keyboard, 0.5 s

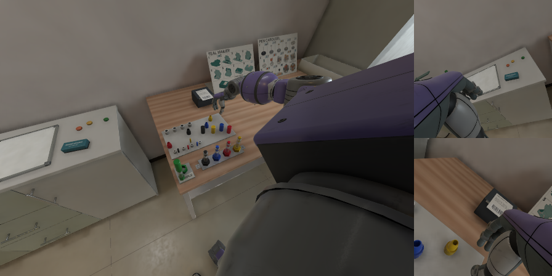R 67 512 643, 0 100 0, -54 0 84, 32, tips 15 23 124, 23 70 126, 6 71 125, -10 40 66. L -468 131 17, 0 100 0, 71 0 -71, 96, tips 15 12 123, 21 -106 124, 4 -106 125, -13 -107 122. Base. Head -45 50. Camera 576, 0 77 64, 100 0 0

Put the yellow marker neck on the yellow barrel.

R> a11 r8 s4
